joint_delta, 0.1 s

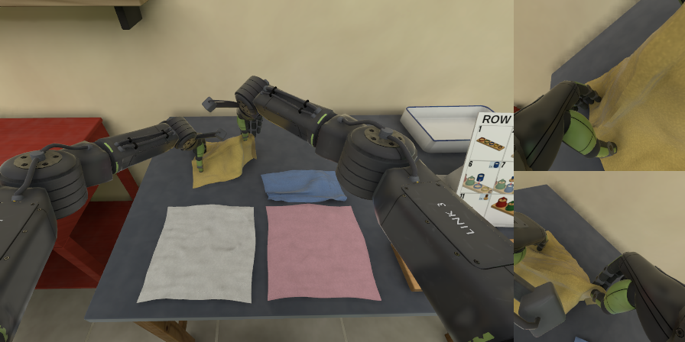R joints 84 -5 -88 37 60 -57 42, 692 37 118, 1 0 -100, 99 13 1, 0, tips 16 42 122, 20 56 126, 5 56 125, -13 50 122, -27 52 109. L joints 79 22 -101 52 60 -44 53, 696 190 14, 1 0 -100, -100 -9 -1, 79, tips 15 -2 124, 21 -93 126, 4 -99 125, -12 -93 122, -28 -93 108. Torso joints 404. Base. Head 0 46. Camera 105 1 574, 69 0 -72, 0 -100 0

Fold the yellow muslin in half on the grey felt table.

R500499500498500500499500t500512495i500488496m500497498r500500500l500500500 L498498500496504500495475t500485501i500512500m500513501r500512500l501511501 B500500500
